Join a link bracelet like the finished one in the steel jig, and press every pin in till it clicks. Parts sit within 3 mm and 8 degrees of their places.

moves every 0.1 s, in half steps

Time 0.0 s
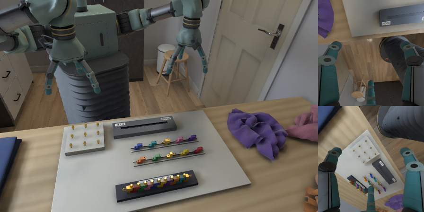C538 R436586389500600500580500560142t500418647i571541647m429541647e372551371 L530587431500600500420500440142t500582647i571459647m429459647e541542499

R499498502 L499498502t500502499i498501500m502501500
Lt500516491i496502501m504502501
Lt500521487i484509505m516509505
Lt500520487i484509505m516509505
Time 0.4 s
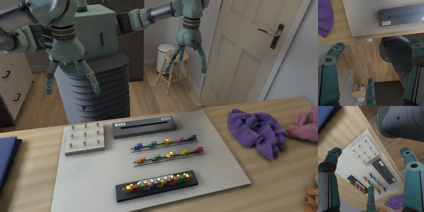C538 R436587389500600500580500560142t500418647i571541647m429541647e372551371 L530587431500600500420500440142t500599637i562464650m438464650e541542499

Lt500515489i484509504m516509504
Lt500509492i484509502m516509502
Lt500506494i484509501m516509501
Lt500502497i484509500m516509500
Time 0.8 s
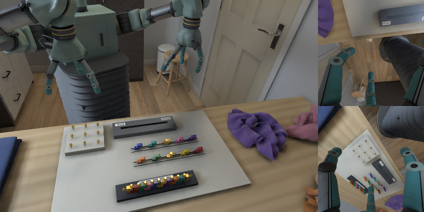C538 R436587389500600500580500560142t500418647i571541647m429541647e372551371 L530587431500600500420500440123t500612626i542475653m458476653e541542499

Li484509499m516509499
Li484509498m516509498
Li487508497m513508497
Li490506497m510506497
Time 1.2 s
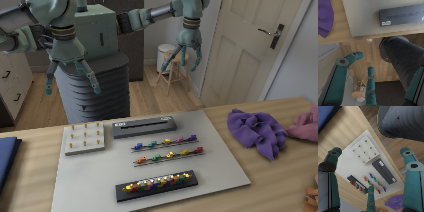C538 R436587389500600500580500560142t500418647i571541647m429541647e372551371 L530587431500600500420500440096t500611626i524486650m476486650e541542499

Li493504497m507504497
Li495503497m505503497
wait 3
L497496503
hold
L496494505
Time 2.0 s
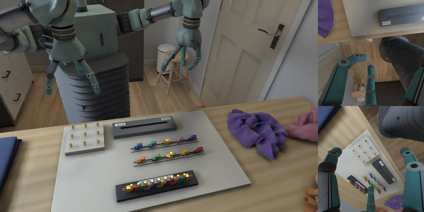C538 R436587389500600500580500560142t500418647i571541647m429541647e372551371 L530587431500600500420500440086t500611626i518490647m482490647e541542499

hold
hold
hold
hold
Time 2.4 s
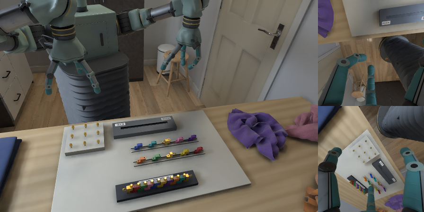C538 R436587389500600500580500560142t500418647i571541647m429541647e372551371 L530587432500600500420500440086t500611626i518490647m482490647e541542500

B502503495
B507511483
B515523467
B522533451
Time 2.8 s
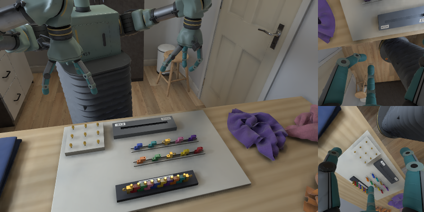C538 R435586388501600500584499555142t500418647i571541647m429541647e372551374 L531586424500600500416500445086t500611626i518490647m482490647e546542494

B528540440
B531544433
B532545431
B531543433
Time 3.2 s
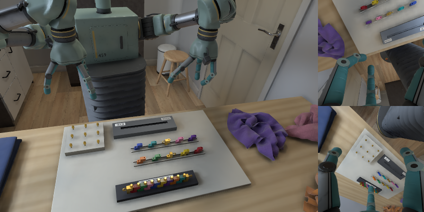C538 R437587385500600500593500537142t500418647i571541647m429541647e371551383 L539587402500600500407500463086t500611626i518490647m482490647e564542468

B527539440
B522532451
B515522466
B507511483
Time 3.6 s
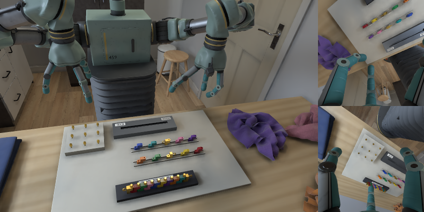C538 R437587383500600500597500525142t500418647i571541647m429541647e370551391 L540587386499600501403500475086t500611626i518490647m482490647e575542446

hold
L492494505
hold
hold
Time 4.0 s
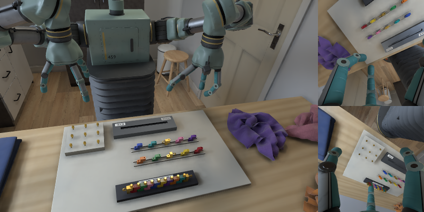C538 R435586384500600500597500525142t500418647i571541647m429541647e370551391 L538586387500600500403500475086t500611626i518490647m482490647e575542445

hold
hold
hold
hold
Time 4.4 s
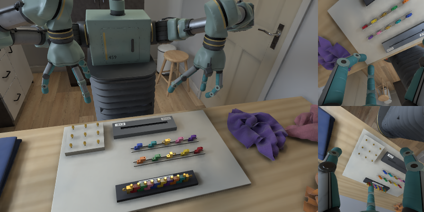C538 R436587384500600500597500525142t500418647i571541647m429541647e371551391 L539587386500600500403500475086t500611626i518490647m482490647e576542445

hold
hold
R499498502
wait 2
R476514495t500506500i495497500m505497500 L483514487
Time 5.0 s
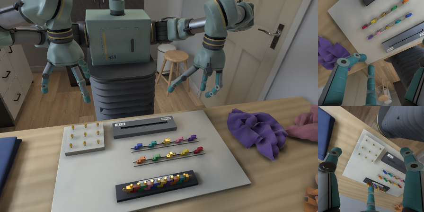C538 R436587384500600500597500525142t500418647i570541647m430541647e370551391 L539587386500600500403500475086t500611626i518490647m482490647e576542445

R451530488t500512500i490494500m510494500 L468532471
R423552478t500511500i490494500m510494500 L449554449
R405564473500502500500t500509499i491495499m509495499 L435566435
R400568471t500506500i491495500m509495500 L427576428
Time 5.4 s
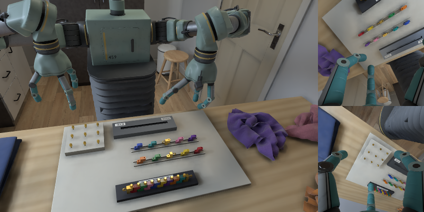C538 R425595380500600500597500524117t500433647i557533647m443533647e361556394 L531595378500600501403500475086t500611626i518490647m482490647e571546438

R405564473t500505500i490495500m510495500 L425580427
R424550480t500506500i490494500m510494500 L428584430
R445536488t500507500i490494500m510494500 L431588434
R468520494t500508500i490494500m510494500 L439590441
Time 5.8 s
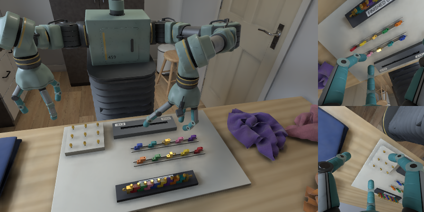C538 R413603376500600500597500524093t500441647i545526647m455526647e350562400 L520609367500600501403500475086t500611626i518490647m482490647e561554426

Rt500508500i490494500m510494500 L449588449
Rt500508500i490494500m510494500 L464576465
Rt500508500i490494500m510494500 L480560480
Rt500508500i489494500m511494500 L490538492
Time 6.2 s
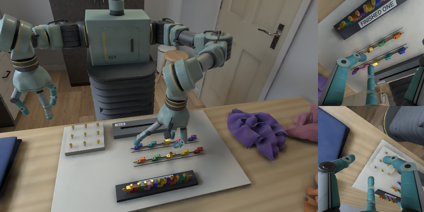C538 R412604376500600500597500524068t500451647i533519647m467519647e349563401 L514621361500600501403500475086t500611626i518490647m482490647e554562420

Rt500511500i489494500m511494500 L496522499
Rt500512500i489494500m511494500
Rt500512500i489493500m511493500
Rt500512500i490494500m510494500
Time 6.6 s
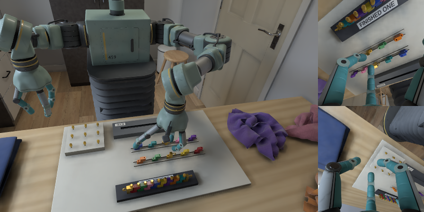C538 R412604376500600500597500524038t500465647i520512647m480512647e349563401 L514623360500600500403500475086t500611626i518490647m482490647e553564419

Rt500513500i495497500m505497500
Rt500513500i496498500m504498500
Rt500504500i497498499m503498499
Rt500505497i490494495m510494495
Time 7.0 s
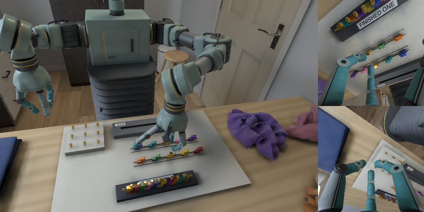C538 R412604376500600500597500524022t500477647i515508647m485508647e349563401 L513623360500600500403500475086t500611626i518490647m482490647e553564419

Rt500504500i499500500m501500500
R503496503t500505499i496498498m504498498 L503498503
R503494503t500509497i492495495m508495495 L505498504
Rt500501500i503502501m497502501
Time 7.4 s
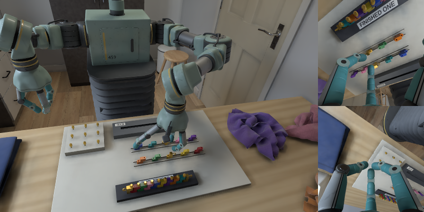C538 R412603376500600500597500524005t500486644i507504643m493504643e349563401 L514623360500600500403500475086t500611626i518490647m482490647e553564419

hold
hold
Rt500499501 L501496503
hold
hold
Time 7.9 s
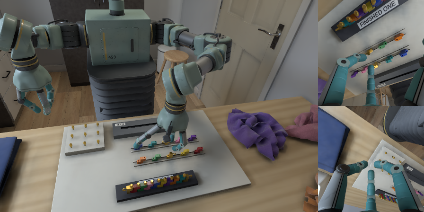C538 R412603376500600500597500524018t500483646i514509646m486509646e349562401 L514623360500600500403500475086t500611626i518490647m482490647e553564419

L504528501498502499500
L504558500
L504572500500504500500
L504564501500504500500
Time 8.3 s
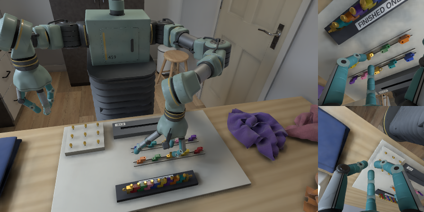C538 R412603376500600500597500524018t500483646i514509646m486509646e349562401 L514631360500600500403500477086t500611626i518490647m482490647e554568419

L502540501
L501520503
hold
hold
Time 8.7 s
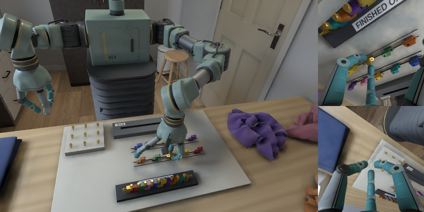C538 R412603376500600500597500524018t500483646i514509646m486509646e349562401 L514635360500600500403500478086t500611626i518490647m482490647e554571418

hold
Li496503501m504503501
hold
Li495503500m505503500
Li493504498m507504498
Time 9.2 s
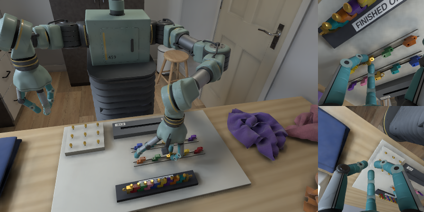C538 R412603376500600500597500524018t500483646i514509646m486509646e349562401 L514635360500600500403500478079t500611626i514492647m486492647e554571418

Li493504498m507504498
Li493504498m507504498
Li492503497m508503497
Li492502497m508502497
Li492501497m508501497
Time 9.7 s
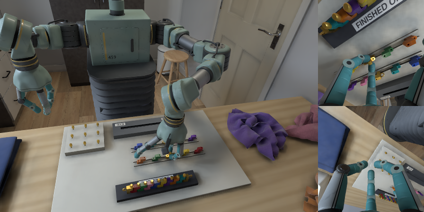C538 R412603376500600500597500524018t500483646i514509646m486509646e349562401 L514635360500600500403500478074t500611626i511496647m489496647e554571419

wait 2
L500472504494500500500
L500450511487500500500e517482511
L500440540482500497500e543482527
R502496505 L499450577482500497500e562484540
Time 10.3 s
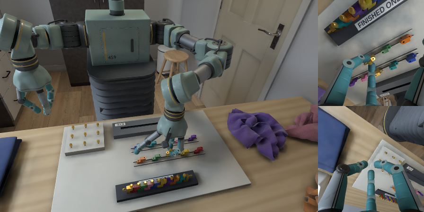C538 R412603376500600500597500524018t500483646i514509646m486509646e349562401 L514630361501600495403500477074t500611626i511496647m489496647e557569420

L499468606480500497500e575492551
L497482623481500499500
L497492629481500499500
L496498631481500499500
